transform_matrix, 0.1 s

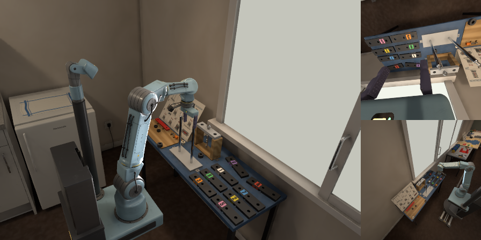R 459 132 397, -1 0 -100, -6 100 0, 70. Base. Camera -249 -862 1108, 48 72 -50, 84 -54 3
matrix: -0.998 -0.059 -0.014 0.459 -0.059 0.998 0.001 0.132 0.014 0.002 -1.000 0.397; gripper: 0.070
base: 0.000 0.000 0.000

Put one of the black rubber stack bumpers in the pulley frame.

matrix: -0.969 -0.237 -0.063 0.473 -0.236 0.972 -0.019 0.135 0.066 -0.003 -0.998 0.389; gripper: 0.048
